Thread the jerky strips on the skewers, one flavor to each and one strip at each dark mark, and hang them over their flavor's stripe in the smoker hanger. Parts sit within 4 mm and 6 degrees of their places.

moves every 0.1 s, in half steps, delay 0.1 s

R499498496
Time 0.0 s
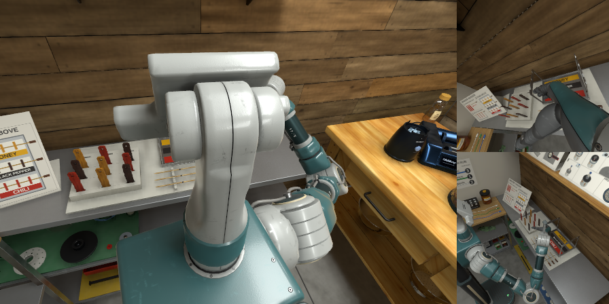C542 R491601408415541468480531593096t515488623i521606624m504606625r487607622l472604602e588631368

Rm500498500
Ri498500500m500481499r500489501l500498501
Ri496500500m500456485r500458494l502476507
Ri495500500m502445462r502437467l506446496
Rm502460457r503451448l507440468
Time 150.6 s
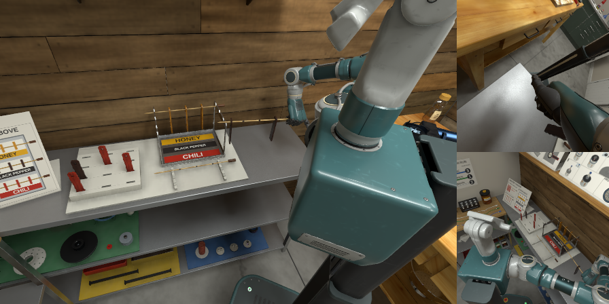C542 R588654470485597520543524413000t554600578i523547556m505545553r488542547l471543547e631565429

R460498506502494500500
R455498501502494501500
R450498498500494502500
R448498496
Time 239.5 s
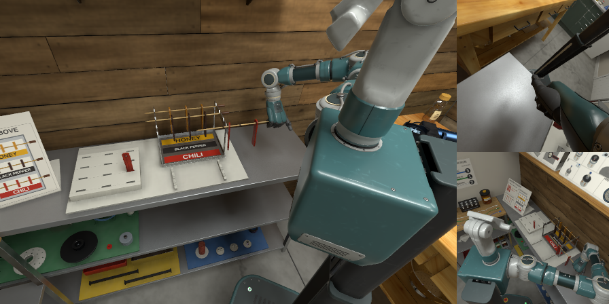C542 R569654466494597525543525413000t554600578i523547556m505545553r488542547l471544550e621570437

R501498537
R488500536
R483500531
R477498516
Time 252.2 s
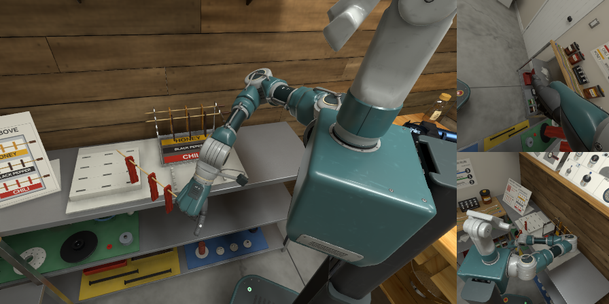C542 R492662355489599510458504409000t554600578i523547556m505545553r488542547l471544550e542594442

R551492593505462497500
R545490594503462497500
R536490598503462497500
R532490599503462497500
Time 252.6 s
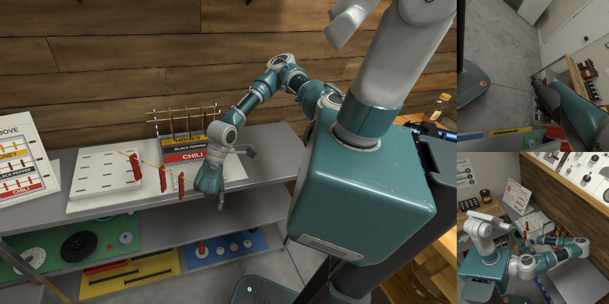C542 R504661377488599509487507401000t554600578i523547556m505545553r488542547l471544550e564581450

R532490599503464497500e570478508
R538490598505468497500
R547488593506472499500
R559488591506476499500
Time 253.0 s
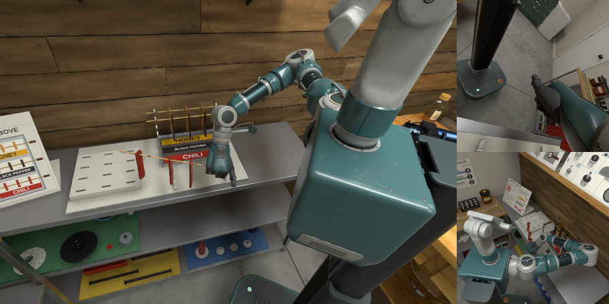C542 R510659395487599509508510401000t554600578i523547556m505545553r488542547l471544550e574578451

R575490587508482498500
R588490582507488496500
R601490578507490496500
R607490575507492496500
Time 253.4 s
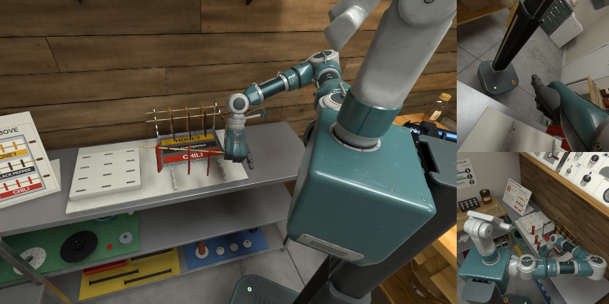C542 R526657412487599511520513403000t554600578i523547556m505545553r488542547l471544550e594577449

R611490574510494498500
R611490574510494498500e609496447
R611490576507494496500
R609490577507494496500
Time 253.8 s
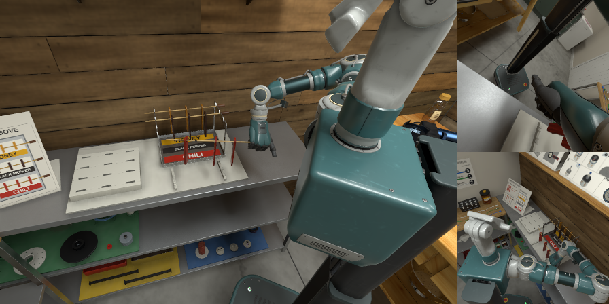C542 R548655428488598515525518405000t554600578i523547556m505545553r488542547l471544550e617575440

R609488577507494496500
R609488577509492496500e569498444
R607490575507492496500e559500447
R601490570508494498500e544498454
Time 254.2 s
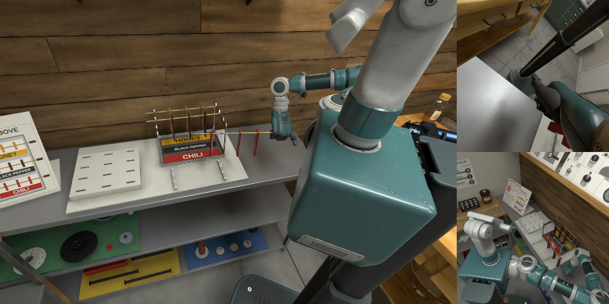C542 R571653443489597519530522407000t554600578i523547556m505545553r488542547l471544550e633573428

R589490563508496498500e534492463
R574492550505496497500e523494474
R550494535503498497500
R530496522503498497500
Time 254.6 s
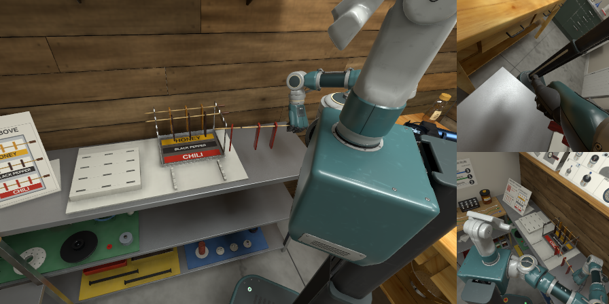C542 R588651455489597522534524409000t554600578i523547556m505545553r488542547l471544550e641573420

R511496510
hold
hold
hold
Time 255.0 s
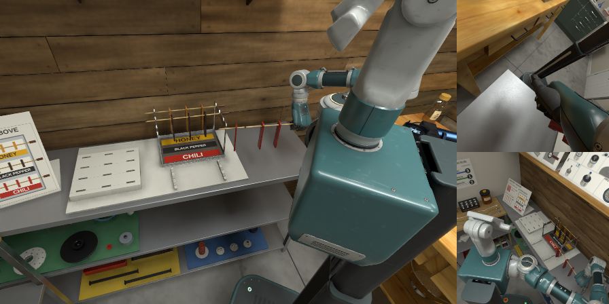C542 R590651457490597523535525410000t554600578i523547556m505545553r488542547l471544550e641572419

hold
hold
hold
R498498499
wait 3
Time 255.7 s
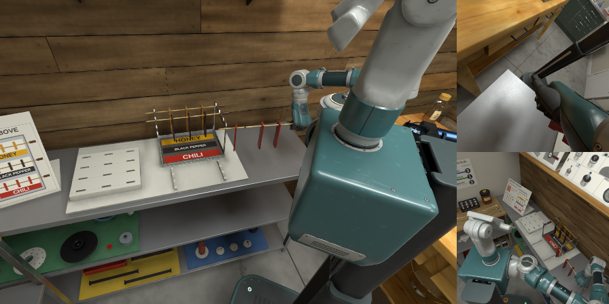C542 R590651457490597523535525410000t554600578i523547556m505545553r488542547l471544550e641572419

R496502501499500502500
R495504503
R492508508
R489510515500502502500
R485512522
